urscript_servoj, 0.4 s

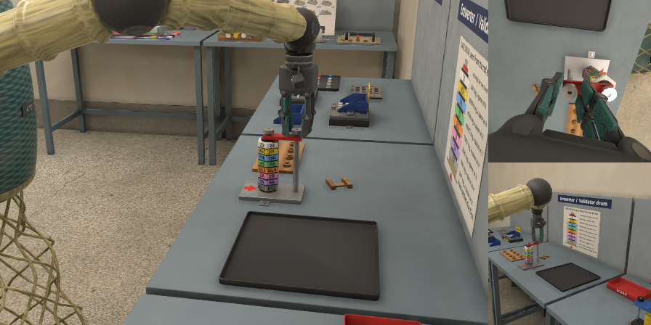R joints 110 16 66 81 113 77 -14, 828 49 181, 0 0 -100, -95 31 0, 34. Torso joints 658. Base. Camera 799 -1257 591, -7 93 -36, 100 7 -1
servoj([1.9275, 0.2813, 1.1592, 1.4173, 1.9656, 1.3352, -0.2365])
rq_move(178)
set_torso([0.658])
set_base([0.000, 0.000, 0.0000])

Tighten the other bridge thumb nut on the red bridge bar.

servoj([1.8748, 0.2995, 1.2420, 1.4156, 1.8978, 1.3907, -1.0519])
set_base([0.000, 0.000, 0.0003])
